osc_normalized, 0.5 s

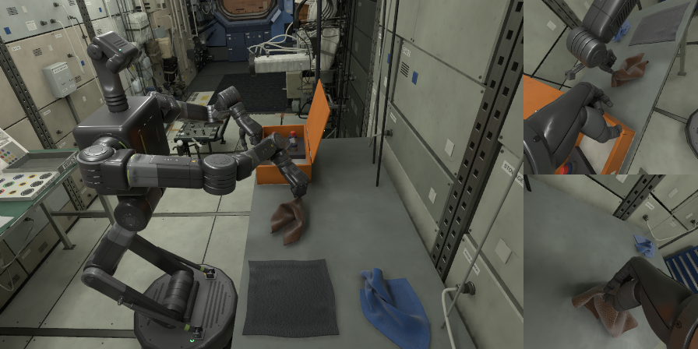R 576 12 84, -1 0 -100, 80 -60 -1, 0, tips 12 32 124, 18 46 124, 6 45 63, -10 43 56, -22 42 51. L 392 172 202, 0 0 -100, -81 59 0, 26, tips 15 -18 124, 16 -75 126, 6 -44 75, -10 -41 66, -21 -39 60. Base. Camera 531 -920 797, -8 83 -55, 100 5 -7

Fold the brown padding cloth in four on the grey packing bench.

[0.112, 0.120, -0.143, 0.000, 0.000, 0.000, 1.00, 0.000, 0.000, 0.000, 0.000, 0.000, 0.000, 0.000, 0.000, 0.000, 0.000, 0.000, 0.000, 0.000, 0.000, 0.000, 0.001, 0.001, -0.003, -0.001, -0.012, 0.000, 0.47, 0.000, 0.000, 0.000, 0.000, 0.000, 0.000, 0.000, 0.000, 0.000, 0.000, 0.000, 0.000, 0.000, 0.000, 0.000, 0.000, 0.000, 0.000]
